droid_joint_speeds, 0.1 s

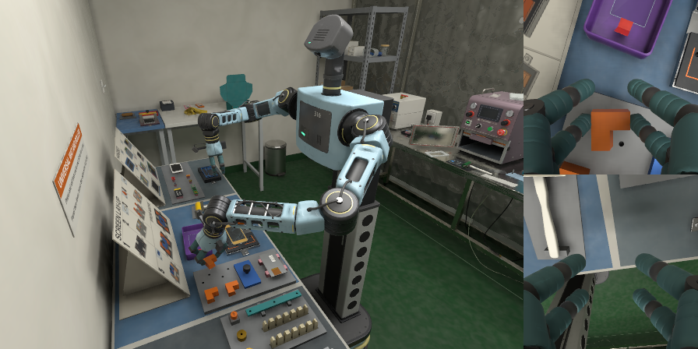R joints 33 66 -36 116 76 -102 138, 395 -310 145, -10 2 -100, -15 -99 0, 42, tips 19 -29 131, 19 29 131, -19 29 131, -19 -29 131. L joints 57 36 -67 78 79 -68 50, 561 124 75, 12 -39 -91, -96 -27 -1, 27, tips 19 22 131, 19 -21 131, -19 -24 132, -19 25 132. Torso joints 787. Base. Camera 685 845 708, -36 -82 -45, -92 40 -1

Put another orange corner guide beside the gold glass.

[0.00, -0.01, 0.00, -0.01, 0.00, 0.00, 0.00, 0.62, 0.000, 0.000, 0.000, 0.000, 0.000, 0.000, 0.000, 0.000, 0.000, 0.000, 0.000, 0.000, -0.18, 0.05, -0.10, 0.83, -1.11, -0.08, 2.30, 0.75, 0.000, 0.000, 0.000, 0.000, 0.000, 0.000, 0.000, 0.007, -0.010, 0.000, 0.000, 0.000, 0.000, 0.000, 0.000, 0.00]
